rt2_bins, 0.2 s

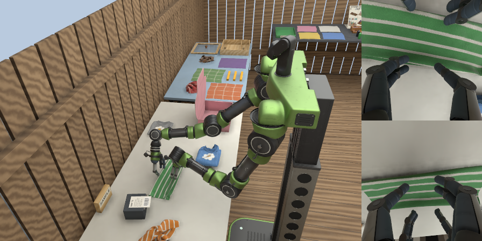R 677 -35 50, -12 0 -99, -9 -100 1, 51, tips 0 -34 145, 12 34 147, -12 34 147. L 573 -28 51, 21 0 -98, -1 -100 0, 51, tips 0 35 145, 12 -33 146, -12 -34 147. Base. Camera 152 1161 1299, 24 -79 -56, -97 -24 -7

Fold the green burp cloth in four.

0 126 128 123 129 122 128 151 128 128 128 128 128 128 128 128 128 130 128 123 128 131 126 151 128 128 128 128 128 128 128 128 128 128 128 128
